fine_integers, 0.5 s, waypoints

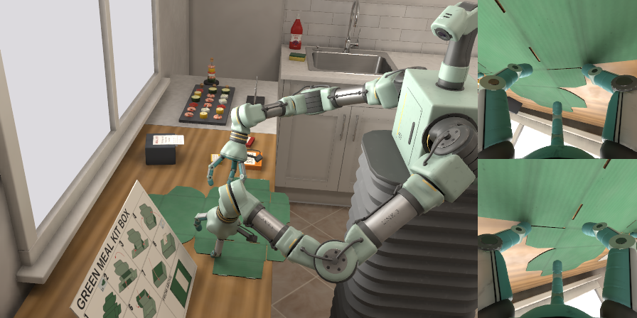R 599 -172 918, 19 42 -89, 14 88 45, 85, tips 0 -52 147, 43 25 147, -43 25 147. L 600 113 918, 25 -43 -87, -9 88 -46, 84, tips 0 50 147, 43 -25 147, -44 -25 147. Base. Camera 481 1184 1765, 5 -88 -48, -100 -8 5
59874,-17162,91801,2760,28943,6679,8544,0,-5212,14665,4325,2512,14677,-4327,2511,14678,60023,11289,91756,-2210,28266,-6734,8400,0,4957,14663,4306,-2535,14688,-4367,-2530,14666,0,0,0

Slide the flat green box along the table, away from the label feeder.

58632,-13294,91779,1756,29257,6955,8526,0,-5056,14628,4318,2567,14679,-4318,2566,14679,58395,15119,91439,-2047,29160,-6931,8796,0,5430,14624,4329,-2560,14690,-4355,-2542,14679,1,6,2
